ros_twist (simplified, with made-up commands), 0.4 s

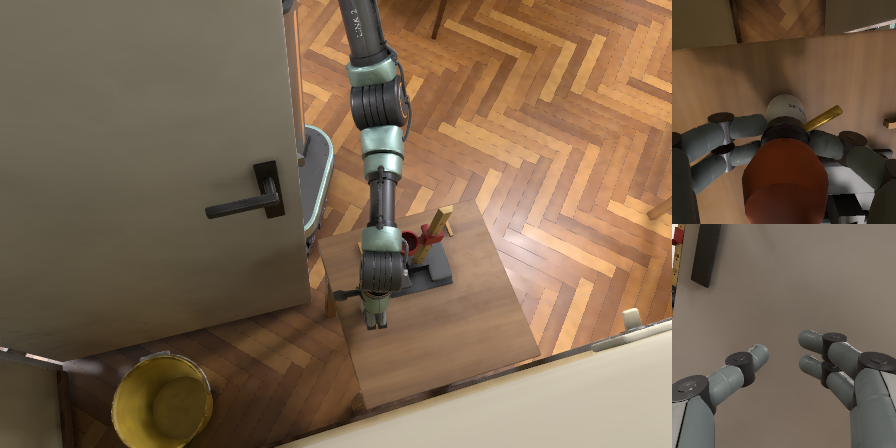R 343 -74 166, 68 74 2, 66 -62 42, 24, tips 0 -21 145, 12 20 147, -12 20 146. L 508 435 52, 0 0 -100, -93 -37 0, 30, tips 0 26 129, 12 -20 130, -12 -21 131. Base. Camera 778 397 1141, -37 -7 -93, -23 97 2

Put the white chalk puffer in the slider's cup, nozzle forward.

right_twist: {linear: {x: 0.000, y: 0.000, z: 0.000}, angular: {x: 0.00, y: 0.00, z: 0.00}}
right_gripper: {position: 0.024}
right_thumb: {thumb_x: 0.000, thumb_y: 0.000, thumb_z: 0.000}
right_index: {index_x: 0.000, index_y: 0.000, index_z: 0.000}
right_middle: {middle_x: 0.000, middle_y: 0.000, middle_z: 0.000}
left_twist: {linear: {x: -0.001, y: 0.000, z: 0.009}, angular: {x: 0.00, y: 0.00, z: 0.00}}
left_gripper: {position: 0.014}
left_thumb: {thumb_x: 0.000, thumb_y: -0.006, thumb_z: -0.001}
left_index: {index_x: 0.000, index_y: 0.006, index_z: -0.002}
left_middle: {middle_x: 0.000, middle_y: 0.006, middle_z: -0.001}
cmd_vel: {linear: {x: 0.000, y: 0.000}, angular: {z: 0.000}}
